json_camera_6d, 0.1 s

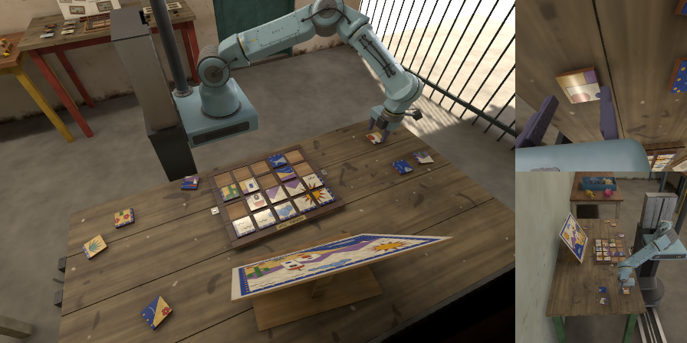R 444 -120 916, 3 67 74, 35 69 -64, 62. Base. Camera 656, -4 -66 -75
{"arm": {"position": [0.444, -0.120, 0.916], "rotation": [0.937, -0.278, 0.211, 0.348, 0.686, -0.639], "gripper": 0.062}, "base": [0.000, 0.000, 0.000]}

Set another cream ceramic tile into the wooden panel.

{"arm": {"position": [0.444, -0.111, 0.926], "rotation": [0.936, -0.282, 0.210, 0.350, 0.685, -0.639], "gripper": 0.062}, "base": [0.000, 0.000, 0.000]}
